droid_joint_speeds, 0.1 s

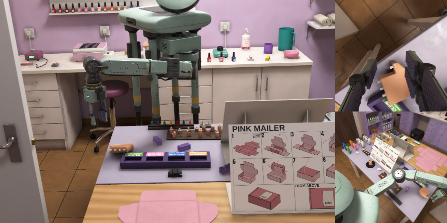R joints 41 108 90 59 75 99 58, 428 -603 148, 0 0 -100, -36 93 0, 44. Torso joints 600. Base. Camera 1973 -1147 830, -80 47 -38, 52 86 -4

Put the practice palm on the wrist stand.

[-0.03, 0.01, 0.07, -0.02, 0.00, -0.01, -0.54, 0.30, 0.000, 0.000, 0.000, 0.00]
